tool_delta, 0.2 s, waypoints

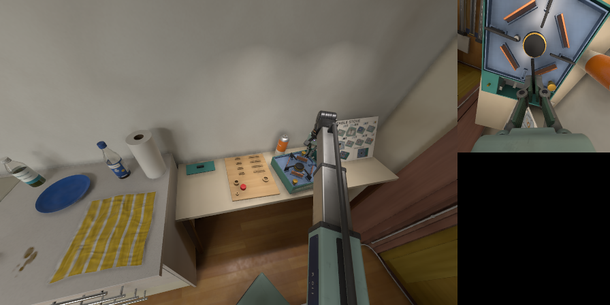R 472 625 635, 1 100 -2, -62 3 78, 4. Base. Camera 789, 0 70 72, 100 0 0

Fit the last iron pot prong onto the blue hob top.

R475472532498501537496 B500500500
